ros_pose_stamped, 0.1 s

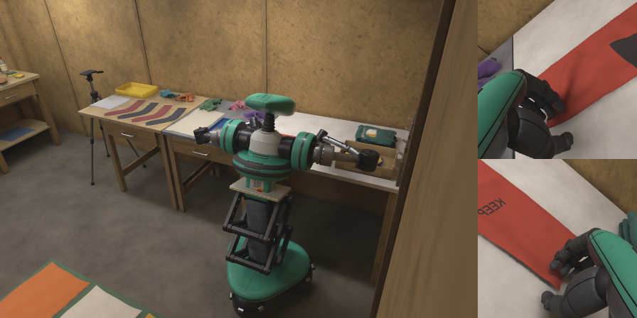R 480 -176 28, 15 8 -99, 99 5 15, 29, tips 15 25 124, 21 69 125, 4 69 125, -13 69 122, -27 71 110. L 484 172 30, 15 -8 -99, -99 5 -16, 29, tips 15 -25 125, 21 -69 125, 4 -69 125, -12 -69 121, -28 -71 109. Base. Camera -1386 -656 1164, 74 42 -53, 46 -88 -5
right_pose: {position: {x: 0.4799, y: -0.1761, z: 0.0279}, orientation: {x: 0.685, y: 0.724, z: 0.079, w: 0.027}}
right_gripper: {position: 0.0290}
right_thumb: {thumb_x: 0.0151, thumb_y: 0.0247, thumb_z: 0.1241}
right_index: {index_x: 0.0211, index_y: 0.0686, index_z: 0.1254}
right_middle: {middle_x: 0.0040, middle_y: 0.0689, middle_z: 0.1253}
right_ring: {ring_x: -0.0129, ring_y: 0.0690, ring_z: 0.1217}
right_little: {little_x: -0.0274, little_y: 0.0713, little_z: 0.1095}
left_pose: {position: {x: 0.4842, y: 0.1723, z: 0.0297}, orientation: {x: -0.684, y: 0.725, z: -0.081, w: 0.029}}
left_gripper: {position: 0.0291}
left_thumb: {thumb_x: 0.0147, thumb_y: -0.0249, thumb_z: 0.1245}
left_index: {index_x: 0.0207, index_y: -0.0690, index_z: 0.1253}
left_middle: {middle_x: 0.0038, middle_y: -0.0691, middle_z: 0.1253}
left_ring: {ring_x: -0.0122, ring_y: -0.0695, ring_z: 0.1213}
left_little: {little_x: -0.0277, little_y: -0.0715, little_z: 0.1091}
base: {forward: 0.0000, left: 0.0000, turn_left: 0.000}

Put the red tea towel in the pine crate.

right_pose: {position: {x: 0.4801, y: -0.1761, z: 0.0335}, orientation: {x: 0.685, y: 0.724, z: 0.079, w: 0.028}}
right_gripper: {position: 0.0360}
right_thumb: {thumb_x: 0.0151, thumb_y: 0.0187, thumb_z: 0.1241}
right_index: {index_x: 0.0211, index_y: 0.0746, index_z: 0.1254}
right_middle: {middle_x: 0.0040, middle_y: 0.0749, middle_z: 0.1253}
right_ring: {ring_x: -0.0128, ring_y: 0.0755, ring_z: 0.1217}
right_little: {little_x: -0.0274, little_y: 0.0773, little_z: 0.1095}
left_pose: {position: {x: 0.4837, y: 0.1730, z: 0.0349}, orientation: {x: -0.684, y: 0.725, z: -0.081, w: 0.029}}
left_gripper: {position: 0.0350}
left_thumb: {thumb_x: 0.0147, thumb_y: -0.0194, thumb_z: 0.1245}
left_index: {index_x: 0.0207, index_y: -0.0740, index_z: 0.1253}
left_middle: {middle_x: 0.0038, middle_y: -0.0741, middle_z: 0.1253}
left_ring: {ring_x: -0.0122, ring_y: -0.0745, ring_z: 0.1213}
left_little: {little_x: -0.0277, little_y: -0.0765, little_z: 0.1090}
